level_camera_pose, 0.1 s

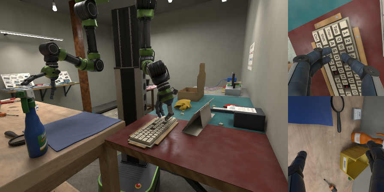R -561 101 729, -27 77 -58, -33 -64 -69, 126, tips 0 -75 146, 12 74 147, -12 74 147. L 90 248 666, -2 96 29, 54 25 -80, 20, tips 0 19 146, 12 -17 146, -12 -18 147. Base. Camera 296, -1 21 98, 100 4 0
R360525432473577442467436431126t500500500i500500500m500500500 L523562416498596529554525420020t500500500i500500500m500500500 B500500500

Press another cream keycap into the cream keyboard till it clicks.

L522563417488597519554523419020m500499499
